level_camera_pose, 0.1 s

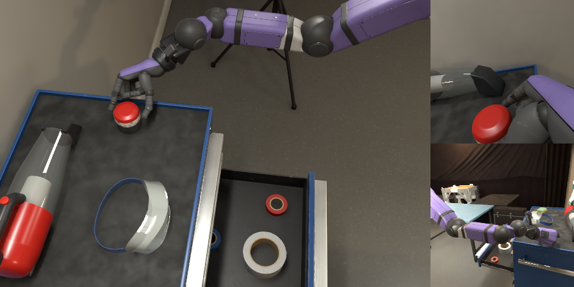R -209 841 625, -19 58 -80, -97 -1 23, 42, tips 18 4 123, 15 88 122, 7 32 73, -8 28 67, -17 31 59. Camera 1848, 0 85 53, 100 0 0
R448710406481558420403499523042t500500500i500500500m500500500r500500500l500500500

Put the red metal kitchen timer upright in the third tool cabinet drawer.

R448710406469557424407499538048t499497499i500505499m500503510r500502507l500501507
